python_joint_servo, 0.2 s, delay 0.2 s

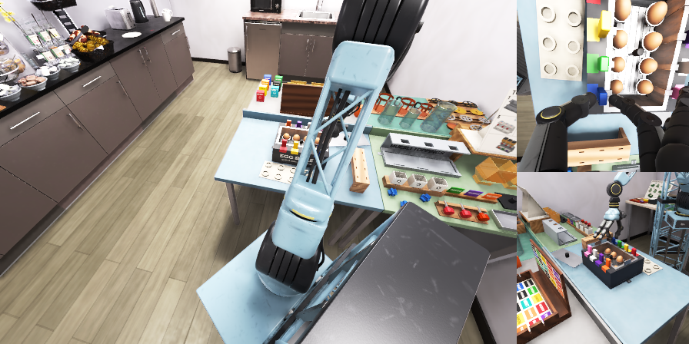R joints 66 27 -2 109 16 40 -25, 346 -570 921, 18 -1 -98, 58 -81 11, 21, tips 0 -23 176, 30 124 157, 0 21 178, -30 123 158. Torso joints 436. Camera -2 153 1583, 48 -41 -77, -65 -76 0
arm.servo_j([1.150, 0.479, -0.031, 1.908, 0.274, 0.698, -0.440])
arm.gripper.move(0.021)
arm.move_thumb(0.000, -0.023, 0.176)
arm.move_index(0.030, 0.124, 0.157)
arm.move_middle(0.000, 0.021, 0.178)
arm.move_ring(-0.030, 0.123, 0.158)
torso.move(0.436)

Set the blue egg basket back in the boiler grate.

arm.servo_j([1.151, 0.489, -0.028, 1.915, 0.279, 0.679, -0.446])
arm.move_thumb(0.000, -0.024, 0.176)
arm.move_index(0.030, 0.125, 0.157)
arm.move_ring(-0.030, 0.125, 0.157)
